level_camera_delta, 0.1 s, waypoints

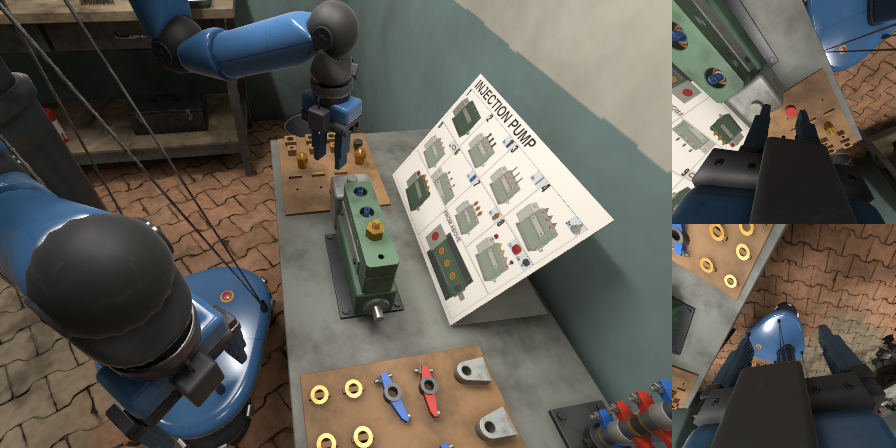R -136 409 123, 0 100 0, -56 0 -83, 94. L 1 414 551, 0 100 -1, -82 0 57, 38. Base. Camera 590, 2 74 67, 100 -3 0

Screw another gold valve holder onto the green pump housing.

R500499500500500500500 L480530560500466500500 B500500500
